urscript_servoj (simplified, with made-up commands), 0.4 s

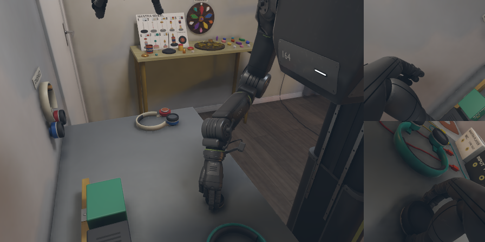R joints -10 26 -40 110 -151 52 151, 283 -35 12, 0 0 -100, 40 92 1, 47, tips 13 10 105, 20 70 105, 5 69 105, -8 34 53, -17 33 48. L joints 142 13 -114 102 101 -68 84, 474 -29 528, 0 0 -100, -100 0 0, 81, tips 13 10 103, 18 -89 104, 3 -90 105, -11 -90 102, -24 -88 86. Torso joints 863. Base. Camera 495 452 587, -20 -84 -51, -97 23 0
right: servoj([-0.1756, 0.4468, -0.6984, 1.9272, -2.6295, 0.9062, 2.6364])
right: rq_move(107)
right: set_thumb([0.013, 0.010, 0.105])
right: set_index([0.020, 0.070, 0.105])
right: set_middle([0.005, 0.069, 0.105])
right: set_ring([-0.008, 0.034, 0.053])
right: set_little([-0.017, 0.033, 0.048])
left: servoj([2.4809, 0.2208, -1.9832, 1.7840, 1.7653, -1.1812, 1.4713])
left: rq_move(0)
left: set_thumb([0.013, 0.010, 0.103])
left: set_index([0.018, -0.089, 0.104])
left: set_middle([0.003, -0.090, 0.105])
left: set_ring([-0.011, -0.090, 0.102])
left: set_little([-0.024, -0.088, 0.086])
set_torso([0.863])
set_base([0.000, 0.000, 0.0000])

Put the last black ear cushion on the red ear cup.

right: servoj([-0.1996, 0.4718, -0.6512, 2.0739, -2.6400, 1.0161, 2.6919])
right: rq_move(163)
right: set_thumb([0.013, 0.022, 0.104])
right: set_index([0.019, 0.063, 0.105])
right: set_middle([0.005, 0.061, 0.104])
right: set_ring([-0.008, 0.034, 0.050])
right: set_little([-0.017, 0.033, 0.045])
